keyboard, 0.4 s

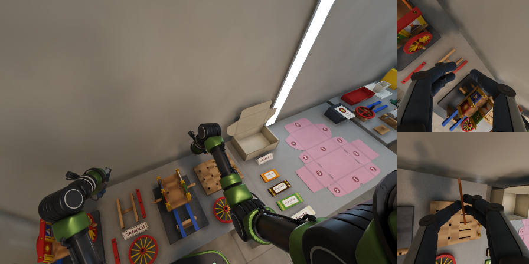R 21 803 530, 12 87 48, 74 -40 54, 0, tips 0 -9 145, 12 7 147, -12 7 146. L -364 672 276, -19 94 29, 34 -22 91, 26, tips 0 22 145, 12 -20 146, -12 -21 146. Base. Head -10 51. Camera 1793, 0 78 62, 100 0 0

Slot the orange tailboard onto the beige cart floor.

R> a28 r18 s12 i4 q32 l9 L> x1
